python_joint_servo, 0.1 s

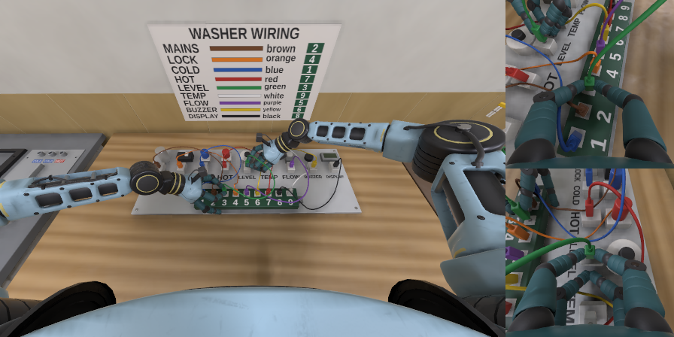R joints 87 31 -112 82 135 -39 23, 511 -2 50, -1 69 -73, 100 0 -2, 7, tips 19 -11 130, 19 12 130, -19 5 130, -19 -5 130. L joints 85 71 -114 126 92 -27 58, 389 113 55, 18 -66 -73, -97 -25 -2, 8, tips 19 11 130, 19 -13 130, -19 -54 132, -19 59 131. Torso joints 670. Base. Camera 125 0 560, 58 0 -81, -1 -100 0
right.servo_j([1.518, 0.535, -1.959, 1.429, 2.353, -0.679, 0.406])
right.gripper.move(0.007)
right.move_thumb(0.019, -0.011, 0.130)
right.move_index(0.019, 0.012, 0.130)
right.move_middle(-0.019, 0.005, 0.130)
right.move_ring(-0.019, -0.005, 0.130)
left.servo_j([1.482, 1.235, -1.990, 2.207, 1.613, -0.479, 1.014])
left.gripper.move(0.008)
left.move_thumb(0.019, 0.011, 0.130)
left.move_index(0.019, -0.013, 0.130)
left.move_middle(-0.019, -0.054, 0.132)
left.move_ring(-0.019, 0.059, 0.131)
torso.move(0.670)
base.move(0.000, 0.000, 0.000)

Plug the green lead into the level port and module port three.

right.servo_j([1.491, 0.519, -1.958, 1.403, 2.351, -0.675, 0.393])
right.gripper.move(0.000)
right.move_thumb(0.019, 0.011, 0.117)
right.move_index(0.019, -0.022, 0.109)
right.move_middle(-0.019, -0.026, 0.107)
right.move_ring(-0.019, 0.026, 0.107)
left.servo_j([1.467, 1.223, -1.992, 2.187, 1.625, -0.468, 0.994])
left.gripper.move(0.000)
left.move_thumb(0.019, -0.005, 0.123)
left.move_index(0.019, 0.015, 0.115)
